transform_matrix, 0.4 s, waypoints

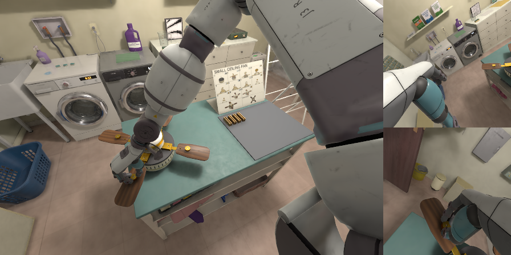R 496 68 122, 1 0 -100, 2 100 0, 13, tips 20 41 153, 35 73 155, 9 75 154. L 454 477 558, 0 0 -100, -100 0 0, 119, tips 21 14 152, 30 -130 154, 6 -130 154. Base. Head -25 46. Camera 153 -34 681, 63 -29 -72, -42 -91 0
right matrix: -1.000 0.023 0.008 0.496 0.023 1.000 0.002 0.068 -0.008 0.002 -1.000 0.122; gripper: 0.013; thumb: 0.020 0.041 0.153; index: 0.035 0.073 0.155; middle: 0.009 0.075 0.154
left matrix: -0.001 -1.000 0.003 0.454 -1.000 0.001 0.001 0.477 -0.001 -0.003 -1.000 0.558; gripper: 0.119; thumb: 0.021 0.014 0.152; index: 0.030 -0.130 0.154; middle: 0.006 -0.130 0.154
base: 0.000 0.000 0.000
head: -0.437 0.804

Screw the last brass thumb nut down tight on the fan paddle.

right matrix: -1.000 -0.008 0.008 0.495 -0.008 1.000 0.002 0.068 -0.008 0.002 -1.000 0.121; gripper: 0.014; thumb: 0.020 0.040 0.153; index: 0.035 0.074 0.155; middle: 0.010 0.075 0.154
head: -0.436 0.804
